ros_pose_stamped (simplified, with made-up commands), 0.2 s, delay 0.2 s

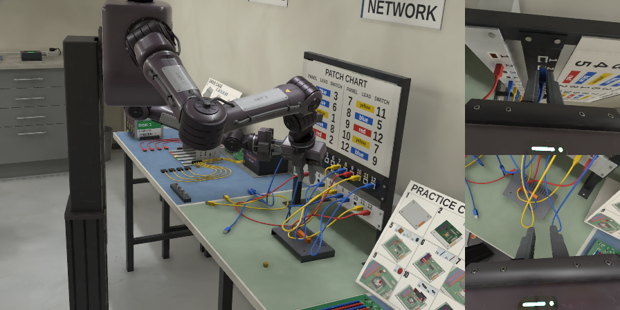R 493 -249 284, 27 33 -91, 77 -64 0, 23. L 576 162 236, 90 -44 0, -1 -1 100, 11. Base. Camera 15 -1594 805, 19 93 -31, 98 -18 4
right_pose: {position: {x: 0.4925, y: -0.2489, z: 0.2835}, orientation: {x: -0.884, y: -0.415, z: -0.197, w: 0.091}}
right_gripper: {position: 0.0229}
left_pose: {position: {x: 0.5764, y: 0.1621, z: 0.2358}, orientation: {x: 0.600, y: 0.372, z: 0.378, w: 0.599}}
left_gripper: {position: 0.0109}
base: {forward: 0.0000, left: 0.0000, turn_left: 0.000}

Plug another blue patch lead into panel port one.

right_pose: {position: {x: 0.4928, y: -0.2488, z: 0.2833}, orientation: {x: -0.884, y: -0.415, z: -0.197, w: 0.091}}
left_pose: {position: {x: 0.5783, y: 0.1628, z: 0.2366}, orientation: {x: 0.600, y: 0.372, z: 0.378, w: 0.599}}
left_gripper: {position: 0.0000}
base: {forward: -0.0001, left: 0.0000, turn_left: 0.000}
